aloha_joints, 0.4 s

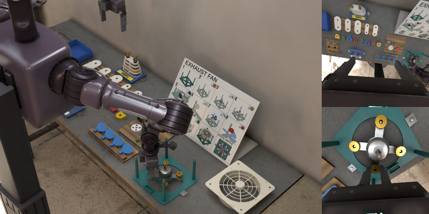R joints 70 64 -122 111 -44 -24 -12, 302 -286 40, 0 0 -100, -63 -78 0, 24. L joints 136 20 -124 90 -75 42 153, 510 115 467, 0 0 -100, 0 -100 0, 110. Torso joints 924. Base. Camera -576 -1173 1452, 55 52 -65, 68 -73 -1
[2.371, 0.344, -2.158, 1.578, -1.310, 0.737, 2.676, 1.00, 1.224, 1.114, -2.133, 1.934, -0.761, -0.423, -0.208, 0.21, 0.924, 0.000, 0.000, 0.000]

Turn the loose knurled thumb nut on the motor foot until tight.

[2.371, 0.344, -2.158, 1.577, -1.310, 0.737, 2.676, 1.00, 1.134, 1.141, -2.022, 1.932, -0.791, -0.442, 0.350, 0.29, 0.924, 0.000, 0.000, 0.000]
